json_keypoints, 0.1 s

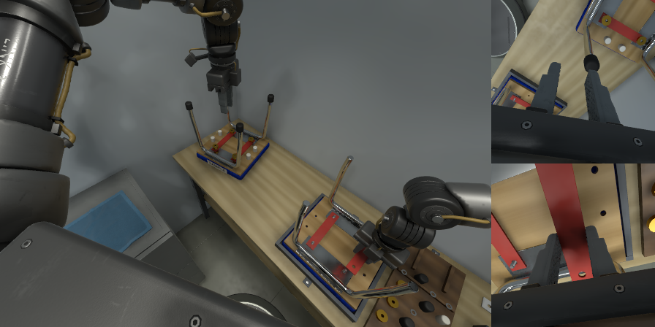R 401 -255 126, 0 0 -100, -53 -85 1, 29. L 601 249 409, 0 -1 -100, 100 -2 0, 29. Base. Camera 124 24 752, 61 21 -76, 32 -95 0
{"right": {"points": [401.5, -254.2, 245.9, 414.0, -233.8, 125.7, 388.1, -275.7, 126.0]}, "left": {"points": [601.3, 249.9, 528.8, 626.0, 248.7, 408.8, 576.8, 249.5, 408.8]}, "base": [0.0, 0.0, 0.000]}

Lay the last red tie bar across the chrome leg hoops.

{"right": {"points": [404.5, -250.3, 225.9, 409.5, -241.6, 105.9, 400.0, -259.4, 105.9]}, "left": {"points": [600.9, 250.4, 529.9, 625.7, 249.2, 409.9, 576.4, 250.0, 409.9]}}
